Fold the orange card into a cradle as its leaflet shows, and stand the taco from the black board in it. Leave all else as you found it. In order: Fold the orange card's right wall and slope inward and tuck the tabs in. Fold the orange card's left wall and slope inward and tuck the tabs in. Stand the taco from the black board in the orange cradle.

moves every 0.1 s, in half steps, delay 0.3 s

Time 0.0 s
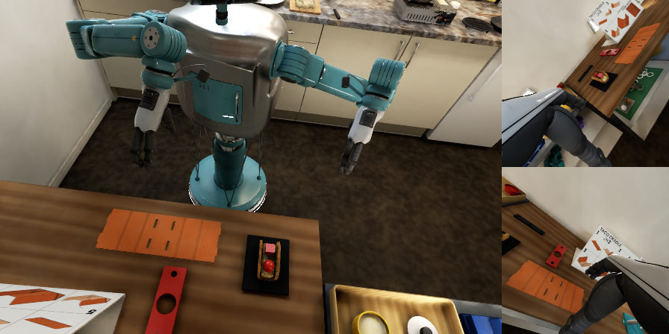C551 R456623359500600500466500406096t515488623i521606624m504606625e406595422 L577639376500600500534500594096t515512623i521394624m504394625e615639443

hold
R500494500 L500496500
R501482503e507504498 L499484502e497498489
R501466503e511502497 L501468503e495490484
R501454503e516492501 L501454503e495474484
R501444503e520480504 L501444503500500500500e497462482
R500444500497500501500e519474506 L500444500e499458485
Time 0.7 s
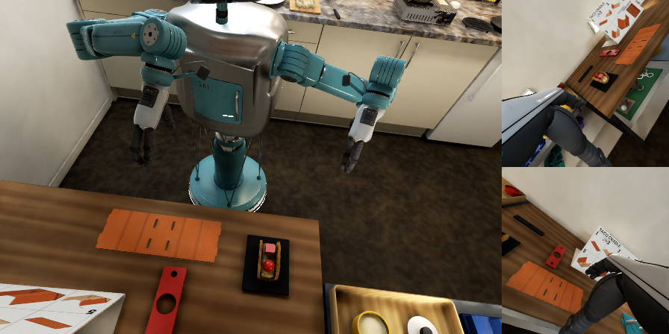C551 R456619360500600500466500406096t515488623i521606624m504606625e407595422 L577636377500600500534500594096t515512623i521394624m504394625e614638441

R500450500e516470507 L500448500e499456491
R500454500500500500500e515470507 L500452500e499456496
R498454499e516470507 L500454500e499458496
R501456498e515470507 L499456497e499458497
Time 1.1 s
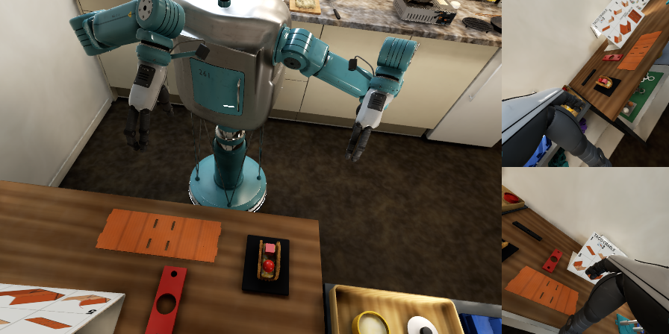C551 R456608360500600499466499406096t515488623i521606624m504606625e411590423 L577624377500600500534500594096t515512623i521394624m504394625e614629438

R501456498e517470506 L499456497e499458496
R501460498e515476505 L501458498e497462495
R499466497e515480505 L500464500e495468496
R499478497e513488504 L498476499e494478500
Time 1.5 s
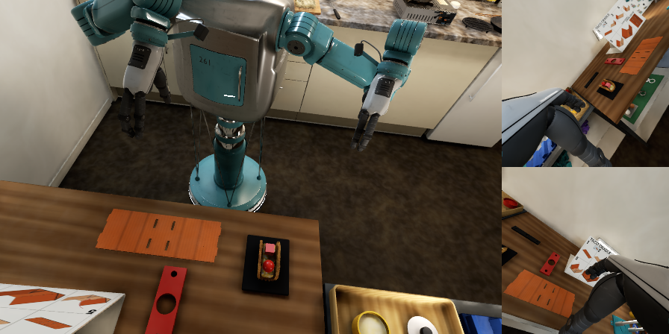C551 R456598360500600500466500406096t515488623i521606624m504606625e414584424 L577615377500600500534500594096t515512623i521394624m504394625e614620437

Re513504500 L498490499e493492496
Le494504494
R501502498502500501500 L501500498
R500496500
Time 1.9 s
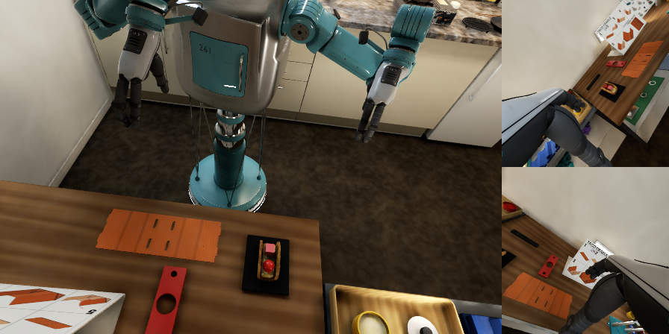C551 R456593360500600500466500406096t515488623i521606624m504606625e417581425 L577609377500600500534500594096t515512623i521394624m504394625e613615437

hold
hold
B503499502
B511498507
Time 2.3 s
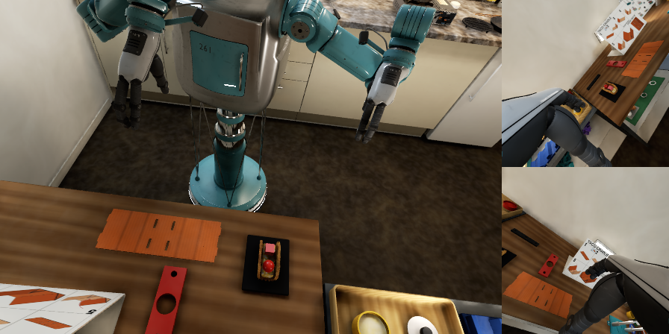C551 R456593360500600500466500406096t515488623i521606624m504606625e418582425 L577609376500600500534500594096t515512623i521394624m504394625e612616436

R499500497 B524495516
B538493524
B549491531
B556490535
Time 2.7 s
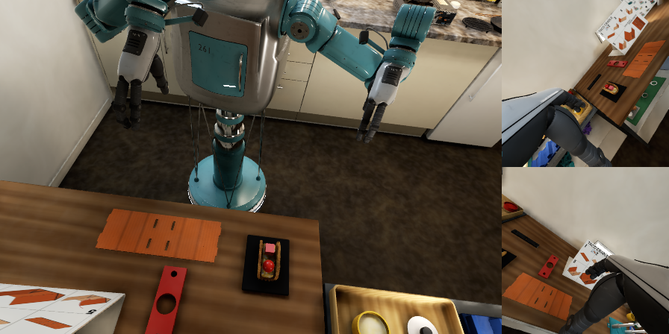C551 R457593355500600500468500405096t515488623i521606624m504606625e416582419 L577609375500600500532501595096t515512623i521394624m504394625e611616435

B559489538
B560489538
B557490537
B550491533
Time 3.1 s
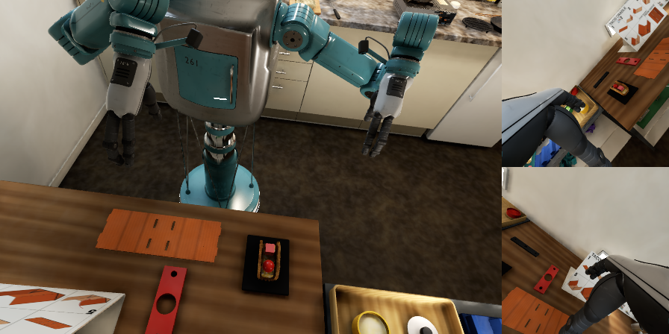C551 R459593330500600500478500402096t515488623i521606624m504606625e413582390 L577609363500600500522500598096t515512623i521394624m504394625e604616426

B540493526
B528495518
B515497510
hold
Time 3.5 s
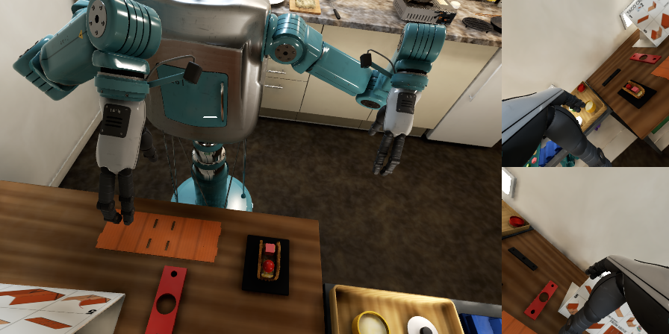C551 R464593307500600501488501401096t515488623i521606624m504606625e412582363 L578609351500600500512500599096t515512623i521394624m504394625e599616418

hold
hold
hold
hold
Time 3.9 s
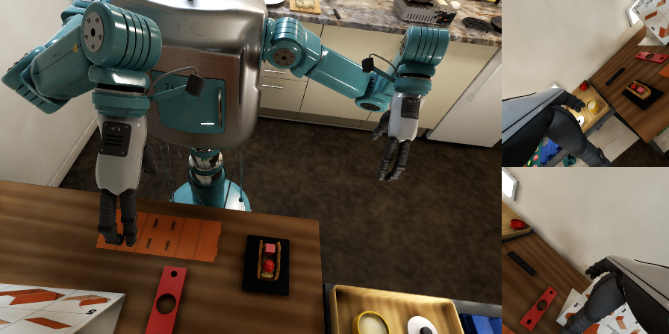C551 R465593304500600500490500401096t515488623i521606624m504606625e412582358 L579609350500600500511500599096t515512623i521394624m504394625e599616416

hold
hold
E498501
E481512
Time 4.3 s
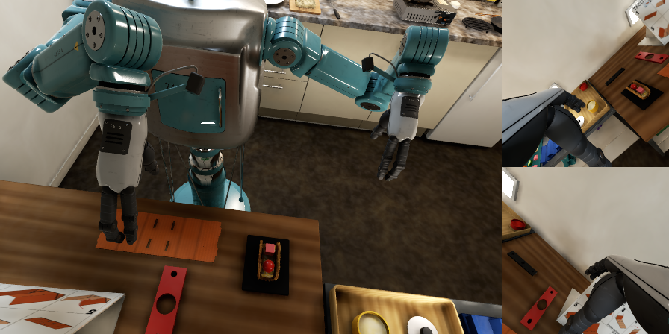C551 R465593304500600500490500401096t515488623i521606624m504606625e412582358 L579609350500600500511500599096t515512623i521394624m504394625e599616417

E452530
E421548
E403559
E406556
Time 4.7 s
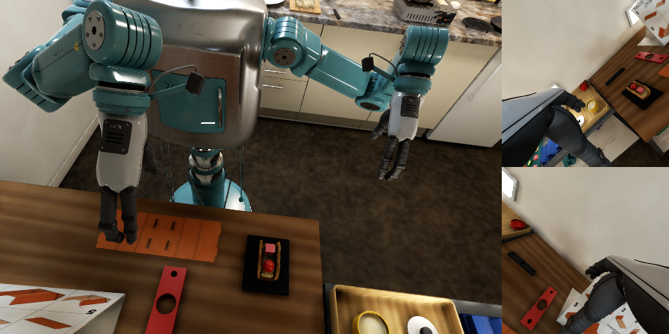C551 R465593304500600500490500401096t515488623i521606624m504606625e412582358 L579609350500600500511500599096t515512623i521394624m504394625e599616416

E431542
hold
hold
hold
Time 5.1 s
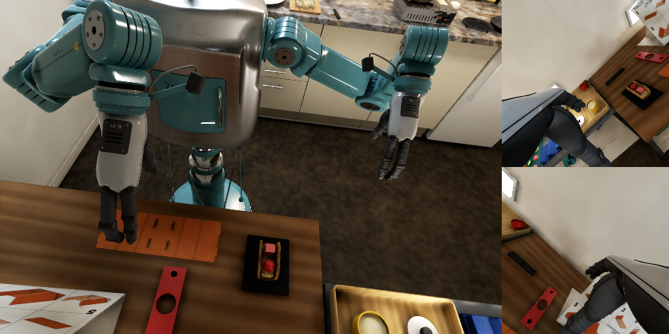C551 R465593304500600500490500401096t515488623i521606624m504606625e412582358 L579609350500600500511500599096t515512623i521394624m504394625e599616416

hold
hold
hold
hold
R500508500e506516498 L500506500e498510494
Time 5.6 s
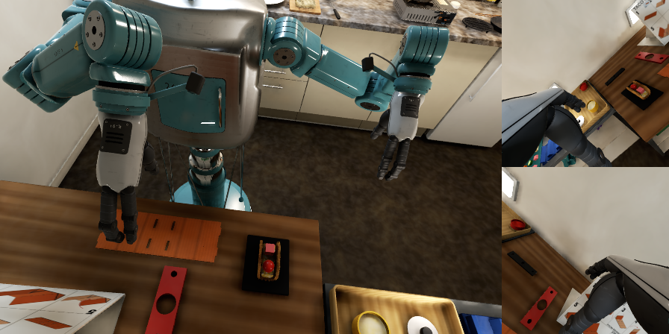C551 R465593304500600500490500401096t515488623i521606624m504606625e412582358 L579609350500600500511500599096t515512623i521394624m504394625e599616416

R500522498e514544495 L500522498e495532484
R500540496e522570491 L500538498e491554478
R500550496e524580491 L500548496e489562475
R500548500e520576491 L500548498e489562477
R500538504e509554488 L500540502e493554478
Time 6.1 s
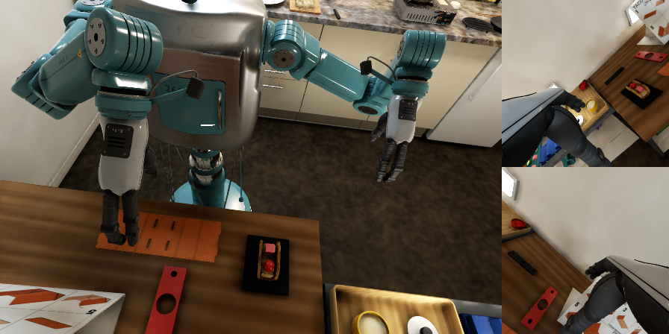C551 R465598304500600500490500401096t515488623i521606624m504606625e415590357 L579614350500600500511500599096t515512623i521394624m504394625e597622414

R500522504e498526490 L500522504e497536482
Le499514488
hold
hold
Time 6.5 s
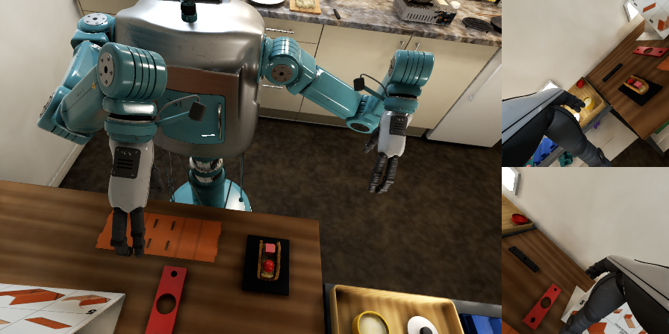C551 R465606304500600500489500401096t515488623i521606624m504606625e417602355 L579622350500600500511500599096t515512623i521394624m504394625e596634410

hold
hold
R500500500
Ri499500500m500495500
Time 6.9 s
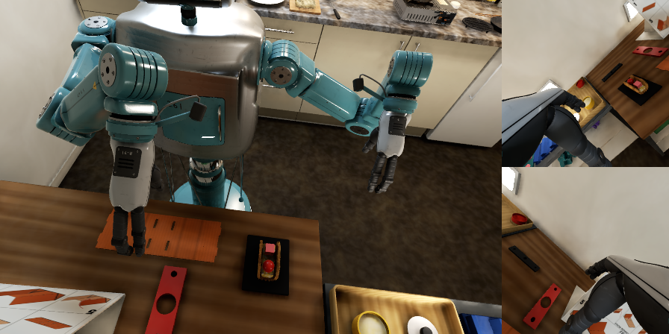C551 R465606304500600500490500401096t515488623i521606624m504606625e417602355 L579622350500600500511500599096t515512623i521394624m504394625e596634409

Ri497500500m500471496
Ri495500500m501447477
Ri495500500m502448460
Rm502469456
hold
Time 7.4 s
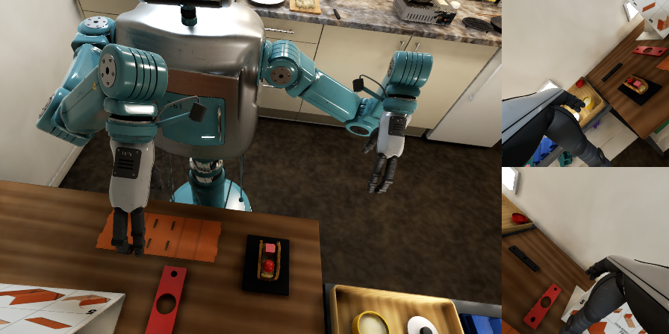C551 R465606304500600500490500401096t515488623i520606624m504596625e417602355 L579622350500600500511500599096t515512623i521394624m504394625e596634409

Rm501498488
Rm500499496
hold
Lm500501500
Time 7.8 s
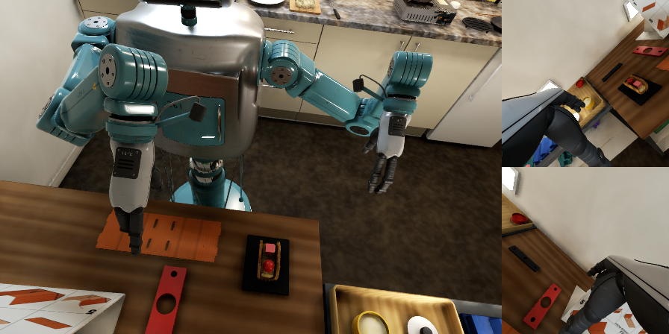C551 R465606304500600500490500401072t515488623i515605624m506544578e417602355 L579622350500600500511500599096t515512623i521394624m504394625e596634409

Li498500500m500515500
Li496500500m500547485
Li495500500m501555465
Lm502541453
Li498500500m502517465
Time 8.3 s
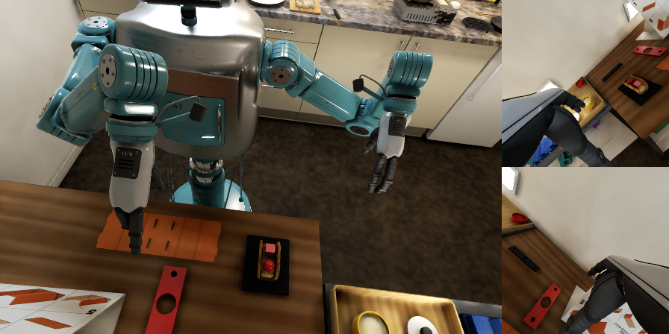C551 R465606304500600500490500401072t515488623i515605624m506543574e417602355 L579622350500600500511500599096t515512623i521394624m504398625e596634409

Lm501505483
Lm500501494
hold
R498502502500498500500t500503501i500491502 L498504498t500497501i500503501m500500499
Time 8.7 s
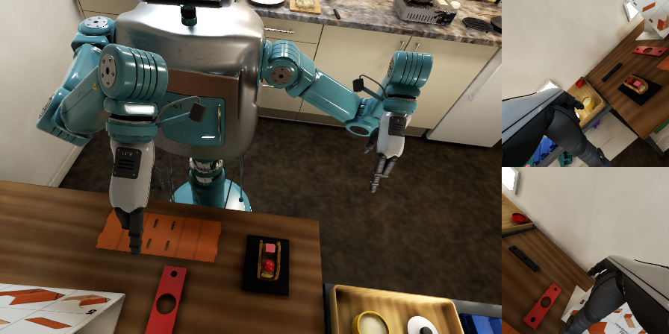C551 R465606304500600500490500401072t515488623i515605624m506543574e417602355 L579622350500600500511500599071t515512623i516395624m506456578e596634409

R488510507500488500500t500509502i500486502e470510499 L487518483500500502500t500491501i500509501e501500516
R475520515498478498500t500511501i500484497e440518497 L471538467498502506500t500489501i500511501e505496532
R459534524498472498500t500512500i500488492e414528500 L452556450496502508500t500494500i500506500e503498530
R451546530498468498500t500509498i500490486e400532508 L435570439496502508500t500495500i500504500
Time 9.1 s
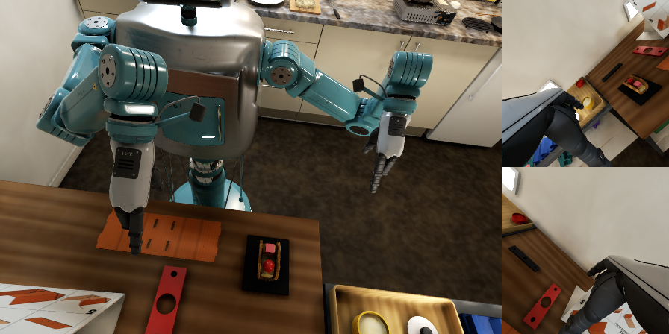C551 R465606305500600500491500400067t515489623i515600625m506543574e414602355 L578622349500600500511500599069t515511623i516396624m506456574e596634410

R449550532500468498500t500509493i501490486e395526515 L421574436496502508500t500495501i500506501
R448552534500468498500t500512485i500497493e397526523 L412572442496502508500t500486501i500515501m500500497
R448552534500466498500t500510485i500497496e407536530 L404564448496502508500t500499500i499500500m500501500
R451552532500466498500t500508490i499501500 L398558453496502508500m500500501
